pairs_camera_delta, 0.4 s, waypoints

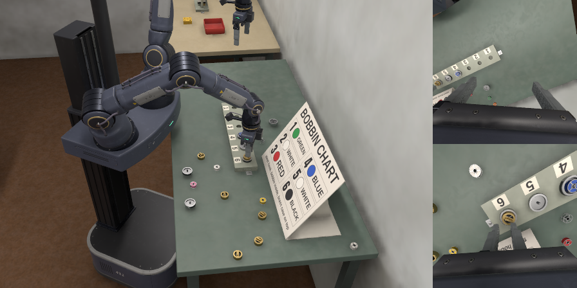R 127 29 1634, 0 76 65, 30 -62 73, 22. L 109 -462 1801, -1 76 65, 41 -59 70, 110. Base. Camera 1155, 0 -76 -65

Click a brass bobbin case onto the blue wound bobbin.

R: position x=+20 y=+101 z=-114 rotation rx=+0.0 ry=+8.9 rz=+7.5 | L: rotation rx=+0.1 ry=+0.0 rz=-0.1 | base forward=+0 left=+0 turn_left=+0.0
